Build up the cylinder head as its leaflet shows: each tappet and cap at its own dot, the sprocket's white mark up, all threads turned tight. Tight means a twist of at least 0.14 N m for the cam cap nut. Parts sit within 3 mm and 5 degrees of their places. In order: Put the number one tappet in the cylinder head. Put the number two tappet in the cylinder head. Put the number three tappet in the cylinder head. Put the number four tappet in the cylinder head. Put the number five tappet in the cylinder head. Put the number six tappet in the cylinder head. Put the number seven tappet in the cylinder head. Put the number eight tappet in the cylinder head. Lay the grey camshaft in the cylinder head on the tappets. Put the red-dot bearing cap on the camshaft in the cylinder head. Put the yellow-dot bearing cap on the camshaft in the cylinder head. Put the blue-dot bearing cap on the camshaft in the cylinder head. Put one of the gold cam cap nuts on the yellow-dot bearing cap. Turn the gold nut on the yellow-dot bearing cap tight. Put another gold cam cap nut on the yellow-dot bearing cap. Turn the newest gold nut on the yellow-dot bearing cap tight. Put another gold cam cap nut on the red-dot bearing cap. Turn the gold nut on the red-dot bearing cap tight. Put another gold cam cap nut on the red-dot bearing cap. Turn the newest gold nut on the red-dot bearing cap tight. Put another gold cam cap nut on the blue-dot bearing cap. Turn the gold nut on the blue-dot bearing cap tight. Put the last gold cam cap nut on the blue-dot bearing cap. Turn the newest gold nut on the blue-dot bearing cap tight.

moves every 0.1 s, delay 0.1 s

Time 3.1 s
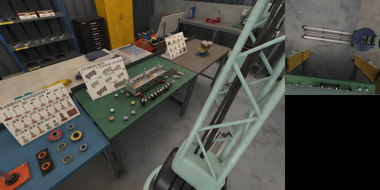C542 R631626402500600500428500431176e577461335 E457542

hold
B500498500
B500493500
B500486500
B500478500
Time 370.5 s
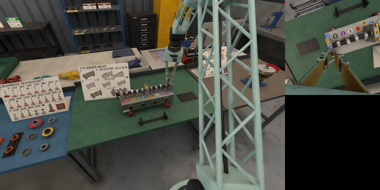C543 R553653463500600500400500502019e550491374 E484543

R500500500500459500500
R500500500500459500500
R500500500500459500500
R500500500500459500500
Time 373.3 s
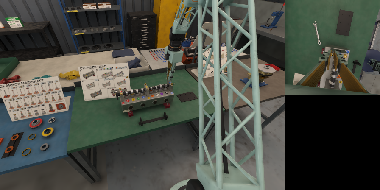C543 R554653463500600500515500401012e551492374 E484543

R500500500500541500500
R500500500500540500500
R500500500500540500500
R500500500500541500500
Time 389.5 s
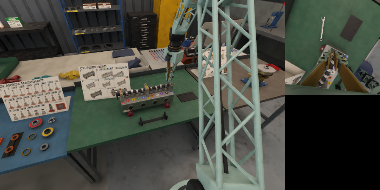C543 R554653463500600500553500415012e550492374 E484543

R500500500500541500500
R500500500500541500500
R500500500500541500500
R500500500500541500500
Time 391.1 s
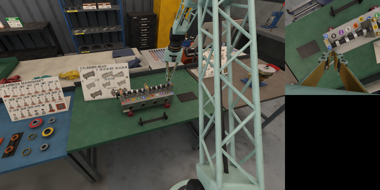C543 R554654463500600500410500543012e551492374 E484543

R500500500500541500500
R499500500500541500500
R499500500500541500500
R500500500500541500500
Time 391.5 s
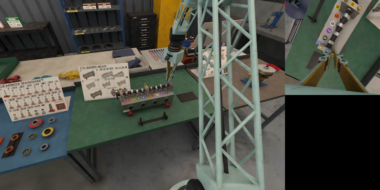C543 R554654463500600500445500583012e550492374 E484543

R500500500500541500500
R500500500500541500500
R499500500500541500500
R499500500500542500500
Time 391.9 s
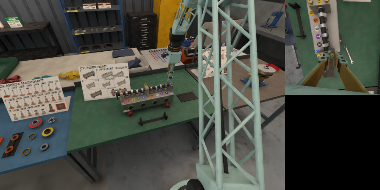C543 R554654463500600500511500599012e550492374 E484543

R500500500500541500500
R500500500500541500500
R500500500500541500500
R499500500500541500500
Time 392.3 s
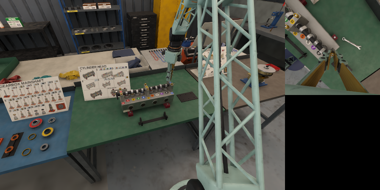C543 R554654463500600500562500579012e550492374 E484543

R499500500500540500500
R500500500500526500500
hold
hold
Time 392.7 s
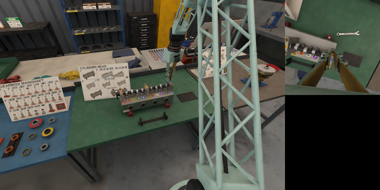C543 R554654463500600500590500543012e550492374 E484543

hold
R500500500500500500510
R500500500500500500507
hold
hold
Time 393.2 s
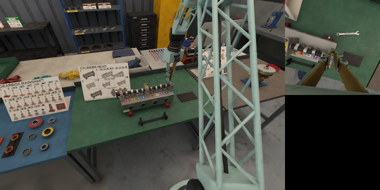C543 R554654463500600500590500543022e550492374 E484543

R500500500500492500500
R500500500500476500500
R499500500500463500500
R499500500500459500500
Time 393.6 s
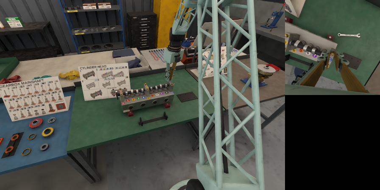C543 R554654463500600500582500557019e550492374 E484543

R500500500500459500500
R501500500500459500500
R500500500500459500500
R500500500500459500500
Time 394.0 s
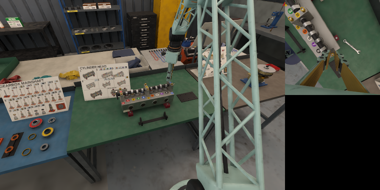C543 R554654463500600500526500597019e550492374 E484543

R500500500500459500500
R500500500500459500500
R500500500500459500500
R500500500500459500500
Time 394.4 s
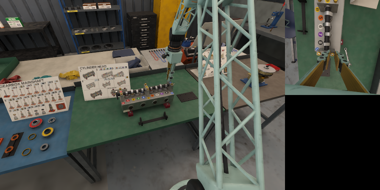C543 R553654463500600500472500596019e550492374 E484543

R500500500500459500500
R500500500500459500500
R500500500500459500500
R500500500499459500500
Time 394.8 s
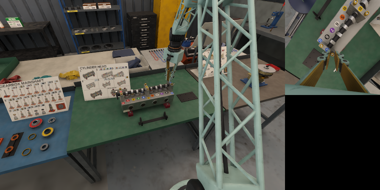C543 R553654463500600501417500555019e550492374 E484543

R500500500499459500500
R500500500500459500500
R500500500501459500500
R500500500500459500500
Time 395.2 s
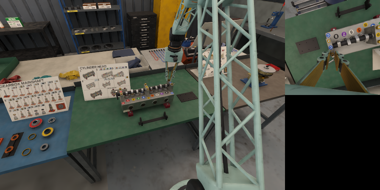C543 R553654463500600500400500504019e550492374 E484543

R500500500500459500500
R500500500500459500500
R500499500500459500500
R500500500500459500500
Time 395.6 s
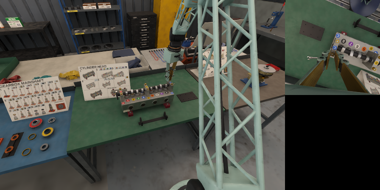C543 R553653463500600500421500439019e550492374 E484543

R500500500500459500500
R500500500500459500500
R500500501500459500500
R500500500500459500500
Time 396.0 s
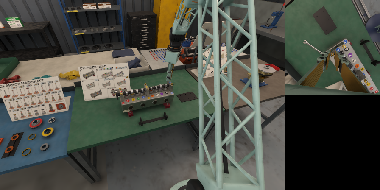C543 R553653463500600500464500407019e551492374 E484543

R500500500500459500500
R500500500500459500500
R500500500500459500500
R500500500500459500500
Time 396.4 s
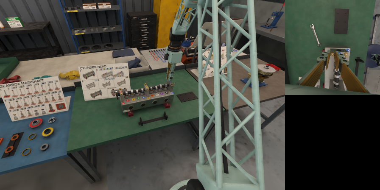C543 R554654463500600500525500403019e550492374 E484543

R500500500500459500500
R500500500500460500481
R500500500500473500500
R500500500500490500500
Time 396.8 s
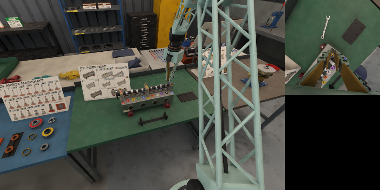C543 R553654463500600500577500436019e550492374 E484543

hold
hold
hold
R500500500500501500500
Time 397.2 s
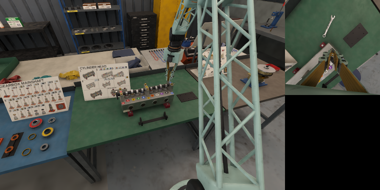C543 R554654463500600500582500443012e550492374 E484543

R500500500500513500500
R500500500500529500500
R500500500500538500500
R500500500500540500500
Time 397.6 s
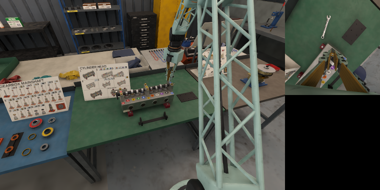C543 R554654463500600500563500422012e550492374 E484543

R500500500500541500500
R500500500500540500500
R500500500500540500500
R500500500500540500500
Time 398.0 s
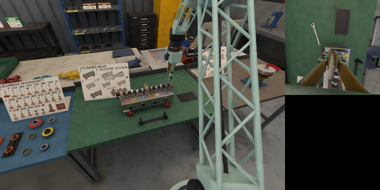C543 R554654463500600500507500400012e551492374 E484543

R500500500500539500500
R500500500500540500500
R500500500500540500500
R500500500500540500500
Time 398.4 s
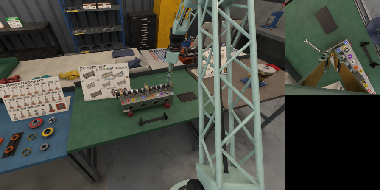C543 R554654463500600500449500414012e551492374 E484543

R500500500500540500500
R500500500500540500500
R500500500500540500500
R500500500500540500500
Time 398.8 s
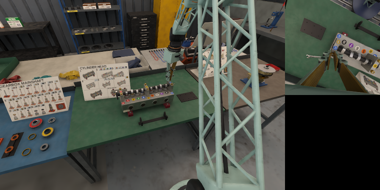C543 R554654463500600500409500459012e551492374 E484543

R500500500500540500500
R500500500500540500500
R500500500500540500500
R500500500500540500500
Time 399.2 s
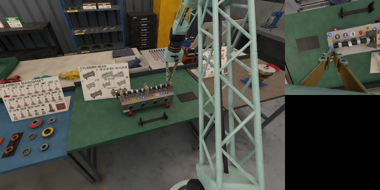C543 R554654463500600500401500511012e551492374 E484543

R500500500500540500500
R500500500500540500500
R500500500500540500500
R500500500500540500500
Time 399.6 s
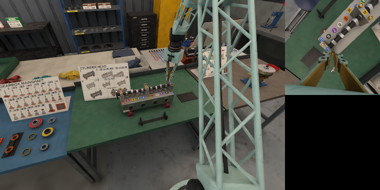C543 R554654463500600500429500571012e550492374 E484543

R500500500500540500500
R500500500500540500500
R500500500500540500500
R500500500500537500500
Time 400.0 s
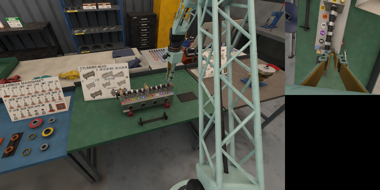C543 R554654463500600500483500599012e550492374 E484543

R500500500500531500500
R500500500500527500500
R500500500500527500500
R500500500500527500500
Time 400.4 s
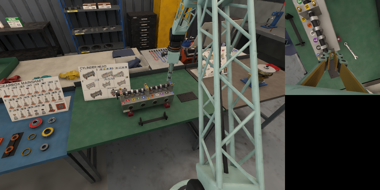C543 R554654463500600500528500596012e550492374 E484543

R500500500500527500500
R500500500500521500500
R500500500500511500500
hold
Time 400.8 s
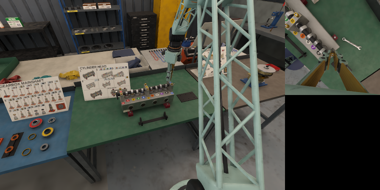C543 R554654463500600500557500582012e550492374 E484543

hold
R500500500500501500512
hold
hold
hold
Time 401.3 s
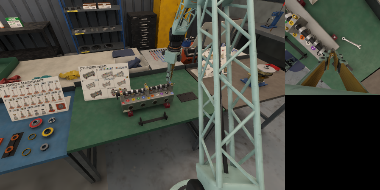C543 R554654463500600500558500581012e550492374 E484543

hold
hold
R500498500
R500491500
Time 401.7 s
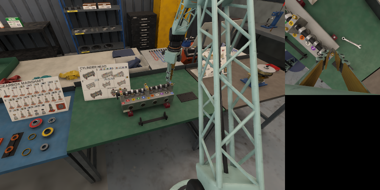C543 R554654463500600500559500581024e550492374 E484543

R500480499500500500540
R502466494500500500540
R504456487500500500540
R506454479500500501540
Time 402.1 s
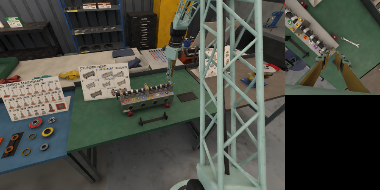C543 R554643462501600500559499581033e550487370 E484543

R507459474499500501530
R506471479
R504481485
R503492493
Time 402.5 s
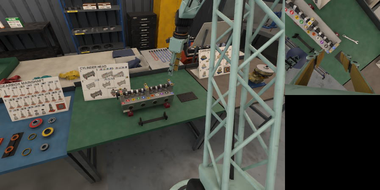C543 R556628453500600502559499581070e552475356 E484543

hold
hold
hold
hold
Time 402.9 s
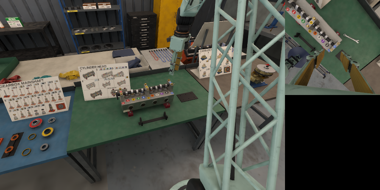C543 R557626451500600500559500581070e552474354 E484543

hold
hold
hold
hold
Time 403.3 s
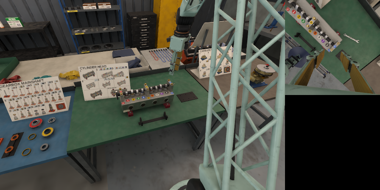C543 R557626451500600500559500581070e552474355 E484543

hold
hold
hold
hold
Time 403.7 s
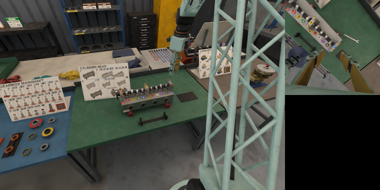C543 R557626451500600500559500581070e552474355 E484543

done
